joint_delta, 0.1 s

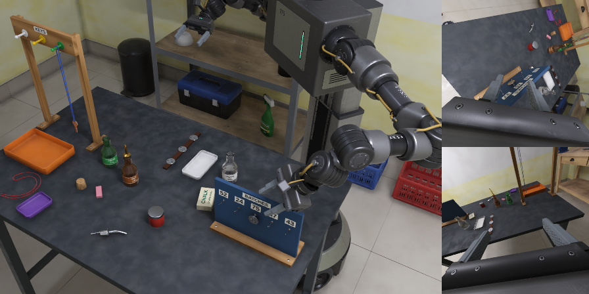R joints -42 42 62 133 -57 14 -114, 343 -441 251, 79 50 -35, 52 -85 -5, 110. L joints 9 84 1 103 -66 16 -76, 476 508 254, 47 -45 -76, -17 -89 42, 50. Torso joints 782. Base. Camera 927 1231 1141, -31 -70 -64, -92 40 1

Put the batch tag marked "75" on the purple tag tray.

L502500498500500499500500 B509500489
